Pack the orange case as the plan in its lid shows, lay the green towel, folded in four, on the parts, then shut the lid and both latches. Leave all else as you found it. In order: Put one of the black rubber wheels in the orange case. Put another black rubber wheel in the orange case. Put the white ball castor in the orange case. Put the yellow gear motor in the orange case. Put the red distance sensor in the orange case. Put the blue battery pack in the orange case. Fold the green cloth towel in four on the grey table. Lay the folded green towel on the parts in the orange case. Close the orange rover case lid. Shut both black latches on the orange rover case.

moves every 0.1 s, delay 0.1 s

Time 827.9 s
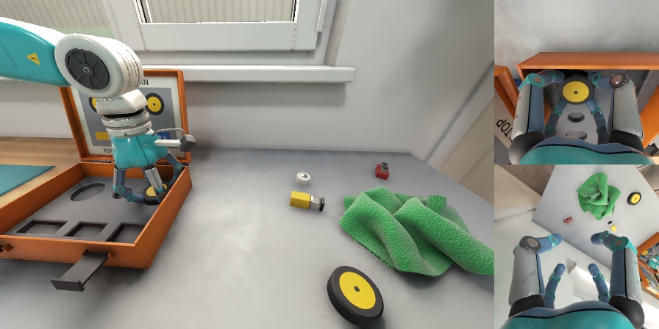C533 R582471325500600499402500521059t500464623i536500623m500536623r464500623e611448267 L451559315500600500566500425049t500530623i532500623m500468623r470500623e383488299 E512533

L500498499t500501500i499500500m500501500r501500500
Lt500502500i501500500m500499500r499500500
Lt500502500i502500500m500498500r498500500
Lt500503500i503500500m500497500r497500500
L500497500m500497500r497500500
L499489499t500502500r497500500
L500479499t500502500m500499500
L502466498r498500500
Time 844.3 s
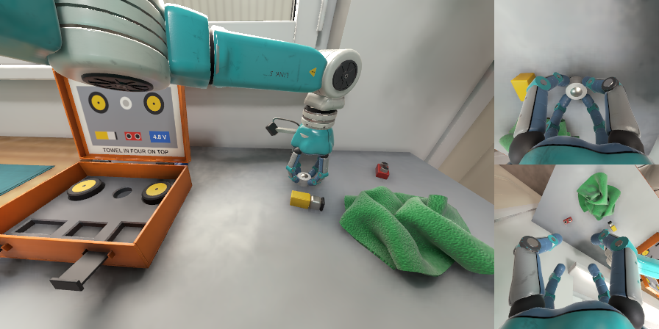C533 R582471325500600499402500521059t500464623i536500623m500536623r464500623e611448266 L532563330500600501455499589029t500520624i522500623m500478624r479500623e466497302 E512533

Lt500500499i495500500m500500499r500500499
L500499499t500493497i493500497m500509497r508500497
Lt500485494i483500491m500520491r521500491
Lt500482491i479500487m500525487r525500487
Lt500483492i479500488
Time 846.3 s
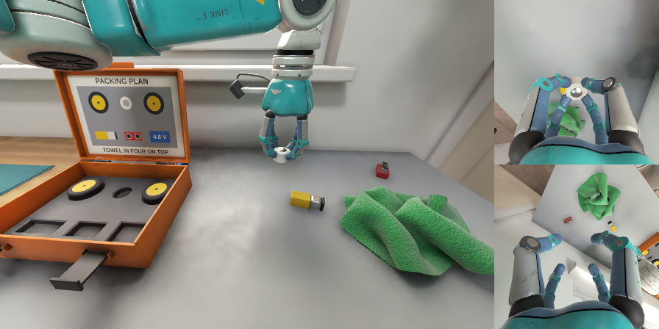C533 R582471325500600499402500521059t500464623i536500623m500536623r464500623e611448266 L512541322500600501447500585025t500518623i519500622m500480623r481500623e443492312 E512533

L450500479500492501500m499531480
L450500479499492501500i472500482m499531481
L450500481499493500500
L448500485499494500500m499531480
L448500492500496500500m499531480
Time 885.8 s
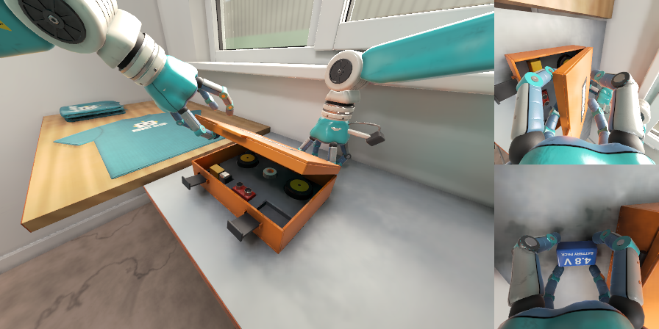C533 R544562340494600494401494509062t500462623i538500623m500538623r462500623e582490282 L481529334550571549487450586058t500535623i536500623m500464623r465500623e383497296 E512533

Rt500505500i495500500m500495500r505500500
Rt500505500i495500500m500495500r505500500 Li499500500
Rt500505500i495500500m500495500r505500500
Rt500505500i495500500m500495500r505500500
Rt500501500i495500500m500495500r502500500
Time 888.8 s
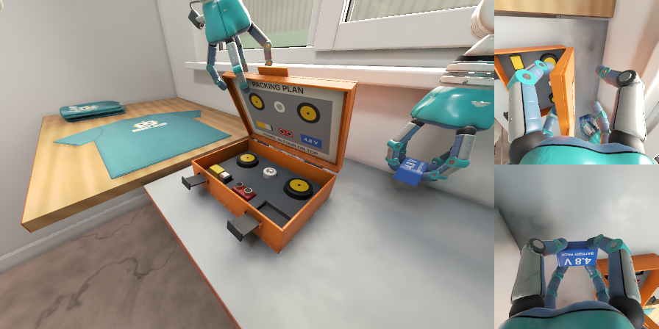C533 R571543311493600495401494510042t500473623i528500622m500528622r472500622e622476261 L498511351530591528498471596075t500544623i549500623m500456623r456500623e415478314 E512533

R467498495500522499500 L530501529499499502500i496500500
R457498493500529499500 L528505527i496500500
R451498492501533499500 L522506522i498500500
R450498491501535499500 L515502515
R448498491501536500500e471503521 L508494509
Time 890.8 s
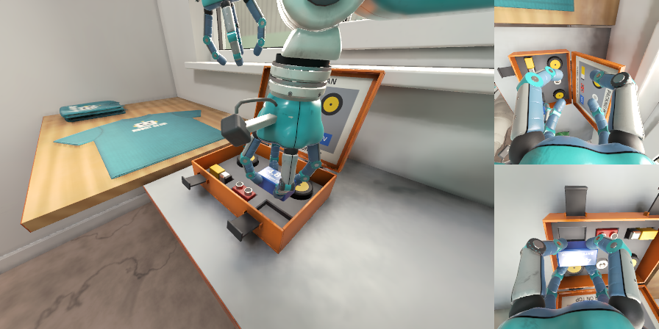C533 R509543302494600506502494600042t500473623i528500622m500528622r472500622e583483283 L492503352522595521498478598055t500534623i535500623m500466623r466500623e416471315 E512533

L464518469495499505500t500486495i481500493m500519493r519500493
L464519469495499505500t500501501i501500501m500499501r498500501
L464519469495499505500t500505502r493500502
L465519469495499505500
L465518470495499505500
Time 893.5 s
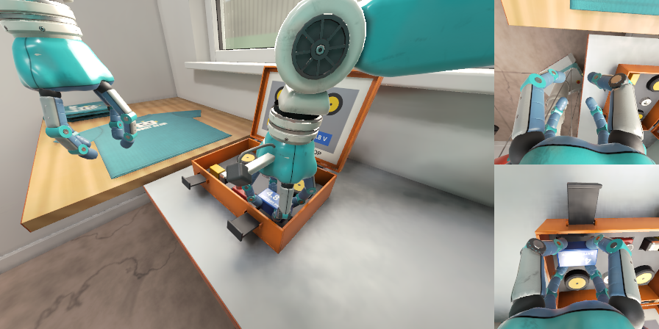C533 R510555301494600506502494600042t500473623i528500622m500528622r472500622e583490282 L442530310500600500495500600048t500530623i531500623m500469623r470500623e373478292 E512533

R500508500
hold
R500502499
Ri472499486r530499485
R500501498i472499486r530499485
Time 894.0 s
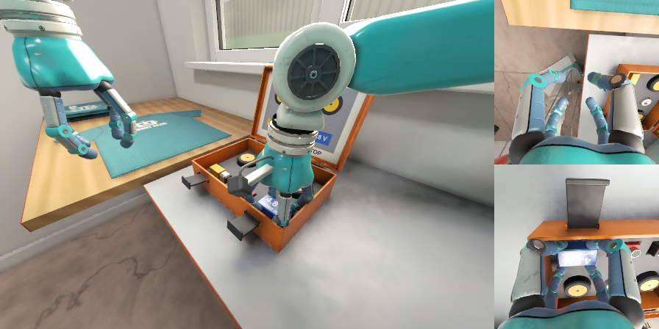C533 R510558302494600505502495600042t500473623i528500622m500528622r472500622e582491282 L442530310500600500495500600048t500530623i531500623m500469623r470500623e373478292 E512533

Ri471499486r530499485
Ri471499486r530499485
Ri471499486r530499485
Ri471499486r530499485
Rt500517493i478499491m500477490r523499490 L501499499
R500500498t500506498i492500498m500492498r508500498 L507499498
R500498498t500499500i501500500m500501500r499500500 L516499496
R500498499t500498500i502500500m500502500r498500500 L528498493
R501498499t500497500i503500500m500503500r497500500 L536498490
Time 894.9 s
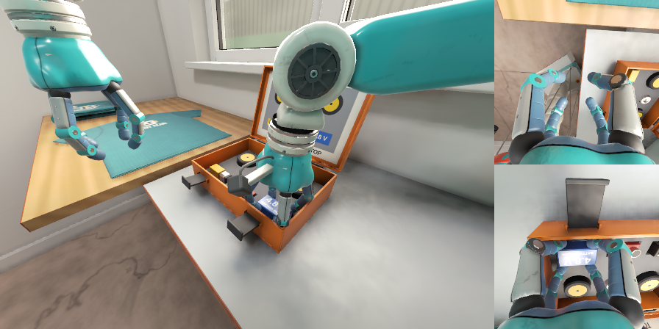C533 R510558302494600505502495600046t500471623i529500623m500530623r471500623e582491281 L447530309500600500495500600048t500530623i531500623m500469623r470500623e375479294 E512533

Rt500497500i504500500m500503500r497500500 L542498489
R501497499t500497500r497500500 L544499489
R501489498r496500499 L542499489
R501478498t500498499i503500499 L537498490
R501464499t500500499i501500499 L528498493
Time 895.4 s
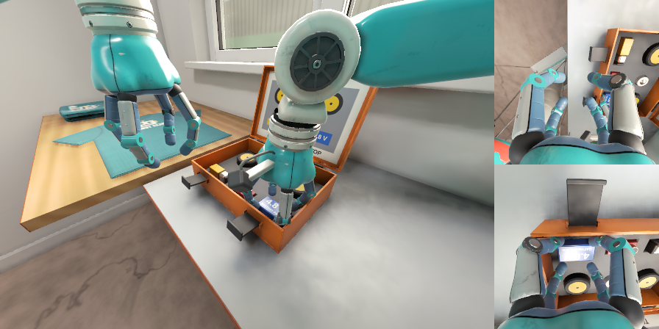C533 R510555301494600505501495600053t500467623i533500623m500533623r468500623e582490282 L470530304500600500495500600048t500530623i531500623m500469623r470500623e396486307 E512533

R503456498501498500500t500499500i501500500r499500500 L518499495
R512458494501487499500m500501500 L509499497
R525467489500475497500t500502501i498500501m500498500r503500501
R536478485500464496500t500502500i496500500m500495499r504500500
R543486482500457496500t500510497i485500496m500484495r515500496e539482485
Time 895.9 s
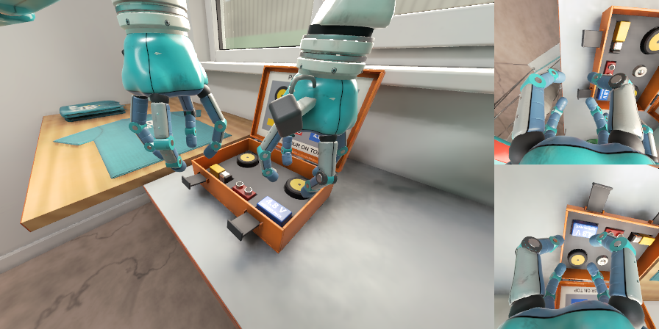C533 R518536299495600505476494597052t500467623i533500623m500533623r467500623e590479282 L477530302500600500495500600048t500530623i531500623m500469623r470500623e406487311 E512533

R546490481499454496500t500502500i497500500m500497500r503500500
R545490481499454496500t500509498i488500497m500489497r512500497
R543491482499456496500t500497501i506500502m500507502r494500502
R540491483499459497500t500497501
R531493487499468498500t500495502
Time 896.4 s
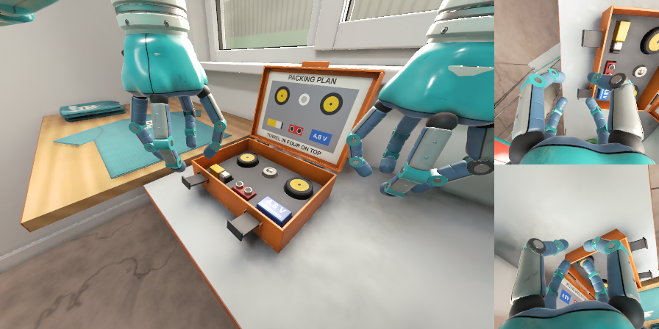C533 R542532289498600502412498547038t500473622i525500622m500525621r475500622e611471271 L476530302500600500495500600048t500530623i531500623m500469623r470500623e406487311 E512533

R521495491499479498500m500504501
R510497495499489499500
hold
hold
hold
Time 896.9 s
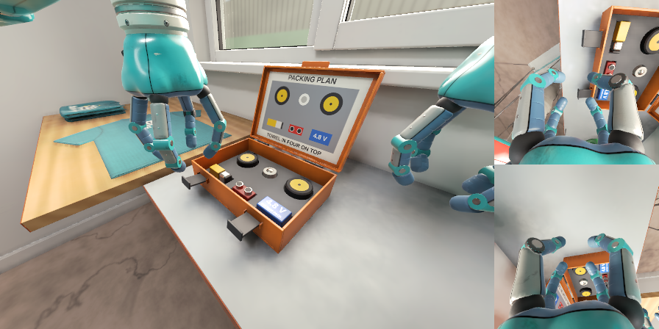C533 R550530286499600500402499522047t500469623i531500623m500530623r469500623e619469264 L476530302500600500495500600048t500530623i531500623m500469623r470500623e406487311 E512533

hold
B500500498
B500500493
B499500485
B498500475
B498499467
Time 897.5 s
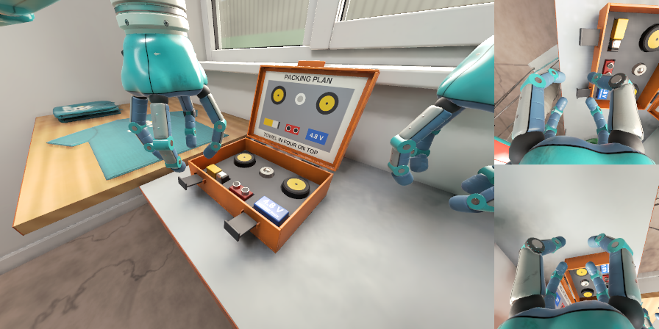C533 R549530286499600500402499522047t500469623i531500623m500530623r469500623e618469265 L476530302500600500495500600048t500530623i531500623m500469623r470500623e405487310 E512533

L501499499 B497498461
R501499500 B497497454
B497495447
B496494441
L500499500500501500500 B495492435
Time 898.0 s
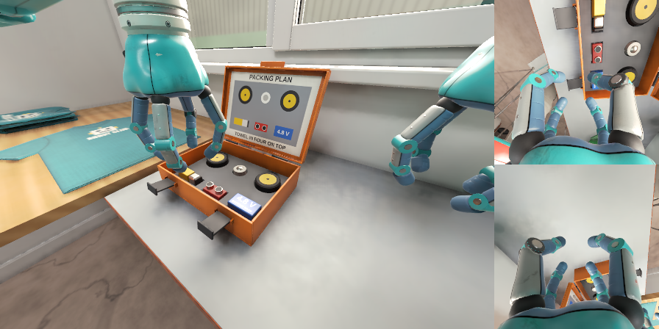C533 R550530286499600500402499522047t500469623i531500623m500530623r469500623e618469266 L477530302500600500495500600048t500530623i531500623m500469623r470500623e404487309 E512533

R500499499 B495490428
L501499500 B495488424
B494486421
B492484419
L500498499 B491480419
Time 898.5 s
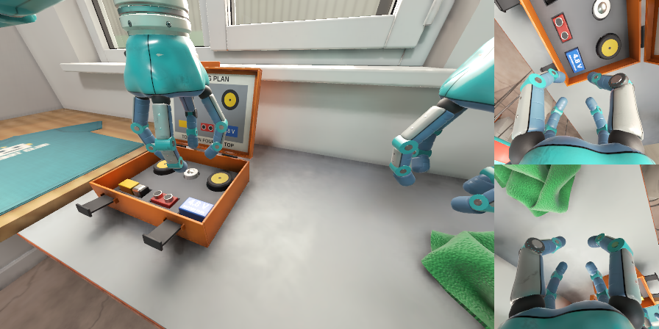C533 R550530286499600500402499522047t500469623i531500623m500530623r469500623e618469267 L477530302500600500496500600048t500530623i531500623m500469623r470500623e404487309 E512533

B491478413
R501499499 L501499500 B491475411
B492472412
B493469412
B493466414
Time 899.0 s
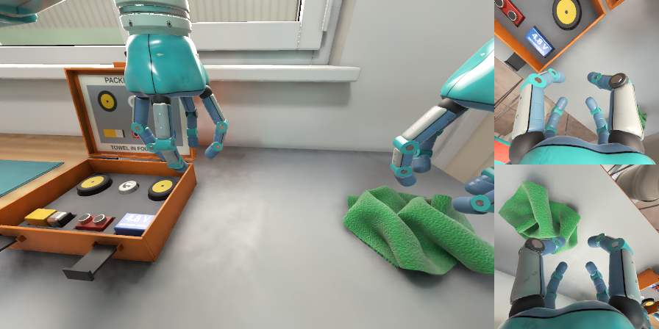C533 R550530286499600500402499522047t500469623i531500623m500530623r469500623e618469268 L477530302500600500496500600048t500530623i531500623m500469623r470500623e404487308 E512533

R500499500 B494463415
B496461410
R501499500 B498459409
B501457417
B503454434
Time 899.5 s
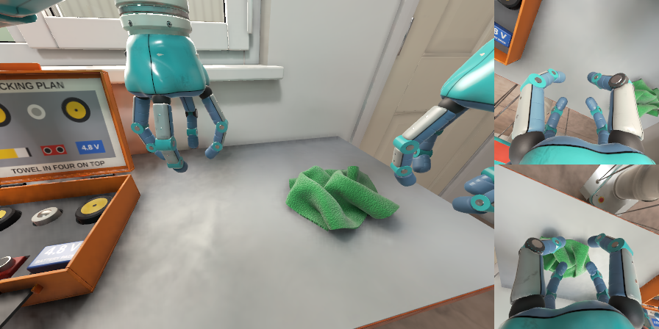C533 R550530286499600500402499522047t500470623i531500623m500530623r469500623e617469268 L477530302500600500496500600048t500530623i531500623m500469623r470500623e403487308 E512533

B504451458
B503449476
R498498500500500499500 B502448474
B501447466
B501446472
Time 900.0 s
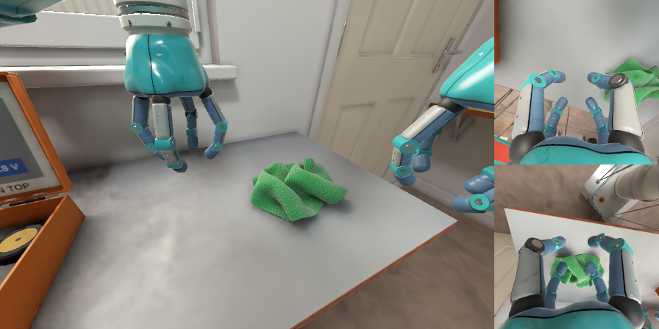C533 R550530286500600500402500522047t500470623i531500623m500530623r469500623e619469266 L477530302500600500496500600048t500530623i531500623m500469623r470500623e405487310 E512533

B502445483
B502444489
L500498498
R499499499
hold
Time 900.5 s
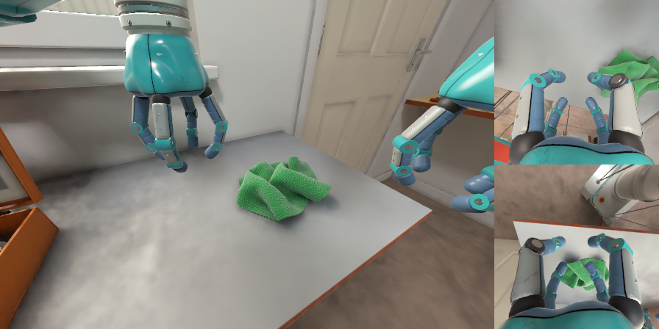C533 R550530286500600500402500522047t500470623i531500623m500530623r469500623e619469263 L477530302500600500496500600048t500530623i531500623m500469623r470500623e406487311 E512533

L500498498
hold
hold
hold
B500500501 E494500
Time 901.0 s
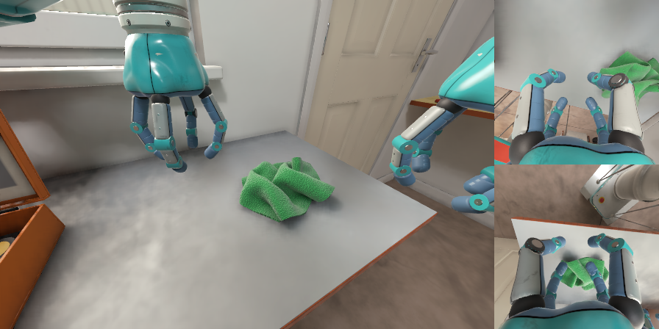C533 R550530286500600500402500522047t500470623i531500623m500530623r469500623e619469264 L477530302500600500496500600048t500530623i531500623m500469623r470500623e406487311 E512533

E476500
L499499498 E456500
R498498500 E448500
R498499501500499500500 L499499500 E461500
hold
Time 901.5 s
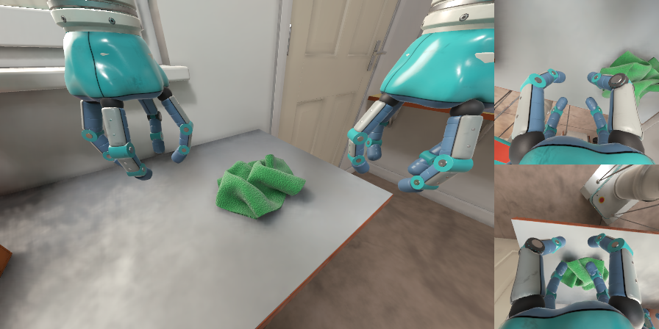C533 R539530294500600500400500505047t500470623i531500623m500530623r469500623e611469283 L465530297500600500479500598048t500530623i531500623m500469623r470500623e394487294 E503533

hold
R501499499
R501499500500501500500 L501499501
R501499499
hold
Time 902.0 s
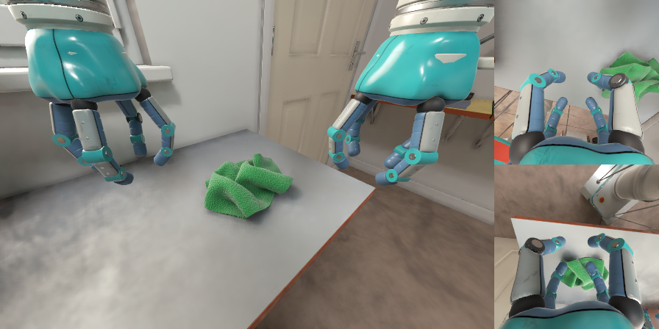C533 R537530296500600500400500501047t500470623i531500623m500530623r469500623e608469289 L462530296500600500475500597048t500530623i531500623m500469623r470500623e391487289 E500533

R500498500500501500500 L500499499500501500500
R496499506500505500500 L503500503500507500500
R491501514500510500500 L506501508500514500500
R485502524500517500500 L510501513500523500500
R481502532500524500500 L513502518501531500500
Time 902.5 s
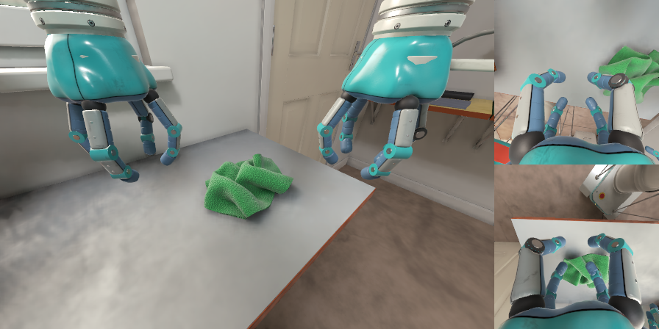C533 R534531300500600500401500511047t500470623i531500623m500530623r469500623e607469290 L464531299500600499490501599048t500530623i531500623m500469623r470500623e392487290 E500533

R478503536500528500500 L515503521501537500500
R476503538501529500500 L516504522501539500500
R477503537501527500500 L516503521501537500500
R480503533501524500500 L514502518500533500500
R485502524501519500500 L511501513500525500500
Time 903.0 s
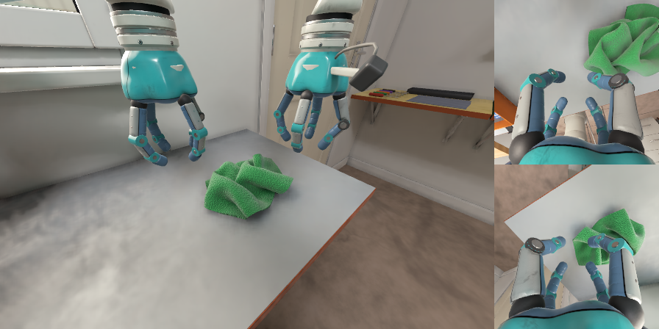C533 R522533320500600500419501558047t500470623i531500623m500530623r469500623e592472297 L472533310500600500553500585048t500530623i531500623m500469623r470500623e401486294 E500533

R490500516501513500500 L507501509501517500500
R495499508 L503500504501509500500
R499498502500502501500
R500498499 L500498499
hold
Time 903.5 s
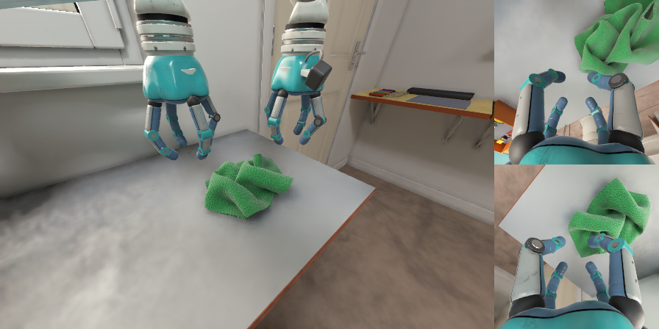C533 R518534326500600500429500571047t500470623i531500623m500530623r469500623e585474299 L474534313500600500571500571048t500530623i531500623m500469623r470500623e405485296 E500533

hold
hold
R501501502501491500500 L503501507
R502503505501482500500 L506503516500499500500
R504505508500472500500e500500500 L509505527
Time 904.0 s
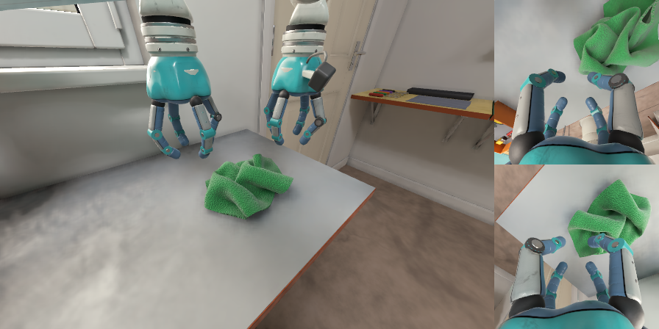C533 R519534327500600500423500564047t500470623i531500623m500530623r469500623e585474299 L475535316500600500570500571048t500530623i531500623m500469623r470500623e405485296 E500533

R505506511500463499500 L512507535500498500500
R505507512500458499500 L514509541501498500500
R504509512500456500500 L515510543501498500500
R504510511500455500500 L514514540501498500500
R504512510500457500500 L512519536501498500500
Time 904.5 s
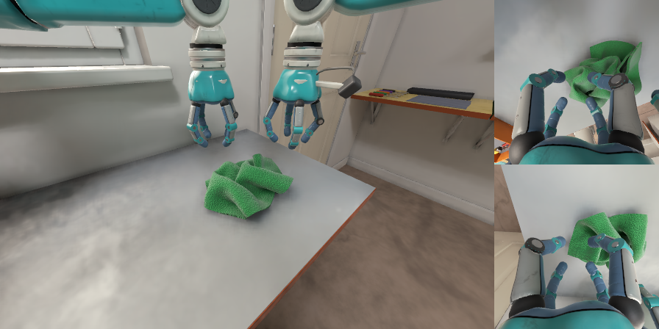C533 R521539333500600500400500498047t500470623i531500623m500530623r469500623e584476299 L482540336500600499568501574048t500530623i531500623m500469623r470500623e418485299 E500533

R504518512500469500500 L510524529
R505524513501483500500 L508527522
R504524510e494510500 L505523515
R502518506 L503516509
R501508502 L501507504
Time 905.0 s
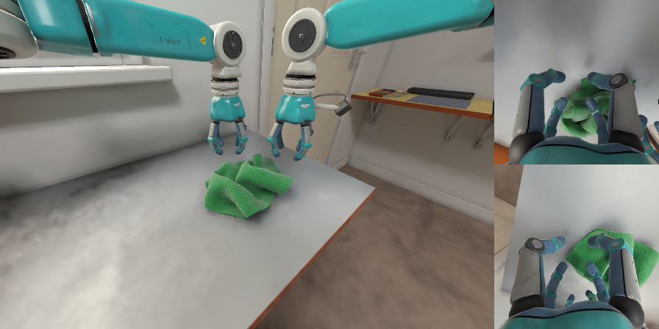C533 R523551339500600500409500459047t500470623i531500623m500530623r469500623e582482298 L486553349500600499567501575048t500530623i531500623m500469623r470500623e434489298 E500533

R500502499500500500500
hold
L500498499
hold
hold
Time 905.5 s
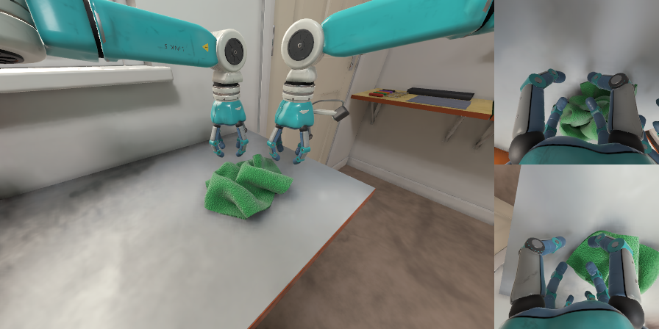C533 R523552339500600500409500459047t500470623i531500623m500530623r469500623e581483299 L486555349500600500567500574048t500530623i531500623m500469623r470500623e436490298 E500533

R500505501 L500504499
R500513503 L501511499
R501521503 L501516499
R501523503 L501517500
R500520501 L500516499
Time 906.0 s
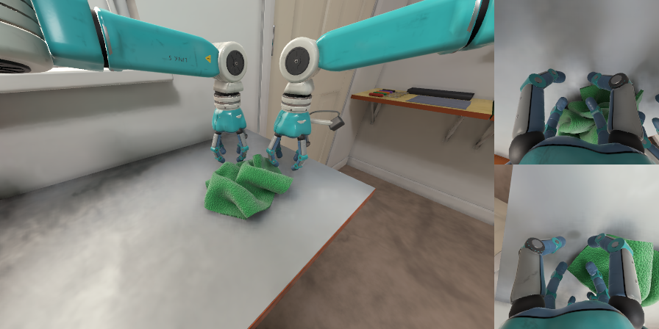C533 R523559341500600500409500459047t500470623i531500623m500530623r469500623e580486298 L486560349500600500567500575048t500530623i531500623m500469623r470500623e438492297 E500533

R501514501 L499512499
R505508501 L493505500
R509502504 L486500501
R515501507 L479500502
R518501509 L477500503
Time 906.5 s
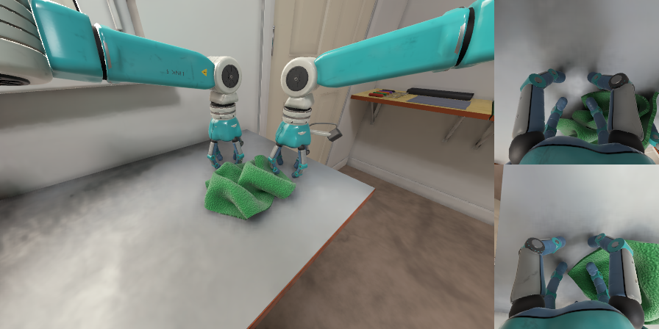C533 R526565343499600500409499459048t500470623i531500623m500531623r469500623e579490298 L482565350500600500567500575048t500530623i531500623m500469623r469500623e437495297 E500533

R520501509 L475499503
R519501509m500499501 L475499502
R516501507 L480499501
R512501505 L485499501r500500501
R508501502 L492499501
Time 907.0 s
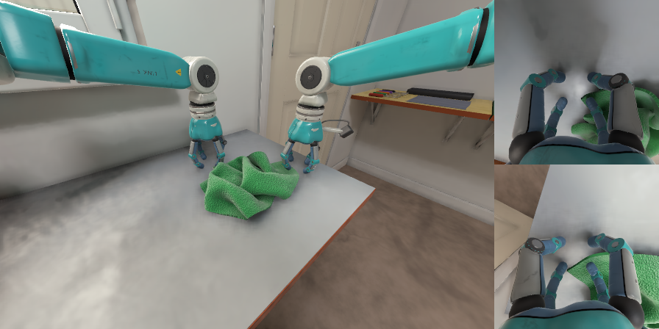C533 R534565347499600500409499459049t500469623i531500623m500532623r469500623e583490297 L471565351500600500567500575048t500530623i531500623m500469623r469500623e426495297 E500533

R504499501 L497498500
R502492500m500498501 L500489499
R499483499 L502480498
R487478498 L514477490
R477478496m500500499e486487506 L524480482
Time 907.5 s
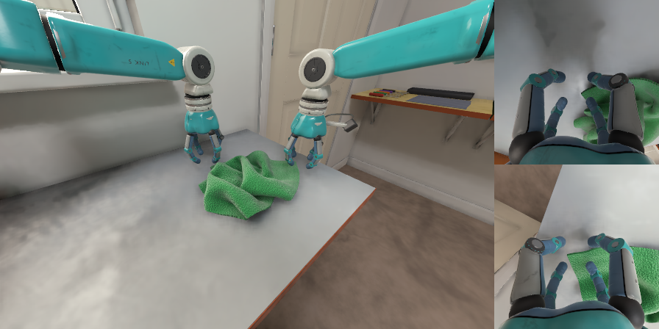C533 R534560347499600500409500459047t500469623i531500623m500530624r469500623e584488297 L470560351500600500567500575048t500530623i531500623m500469623r469500624e423493297 E500533

R475483496 L525485483r500500499
R481490497 L519491487
R490495498m500501500 L510496492
hold
hold
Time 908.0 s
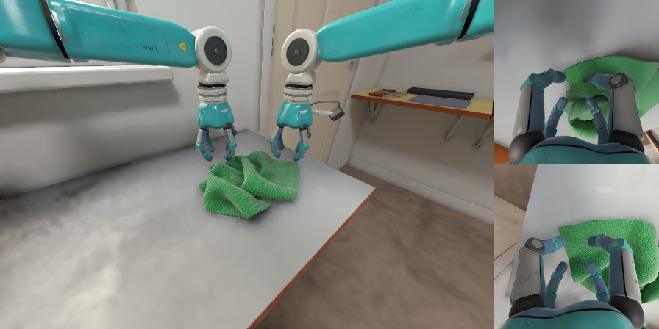C533 R525554346500600500409500459048t500469623i531500623m500530623r469500623e578484299 L480554344500600500567500575048t500530623i531500623m500469623r469500623e425491298 E500533

hold
hold
R501505499500495500500 L502503503500508500500t500495500i495500500m500505500r504500500
R502511498500491500500 L504507507500517500500
R503516497500491499500 L505512510500523500500r504500500
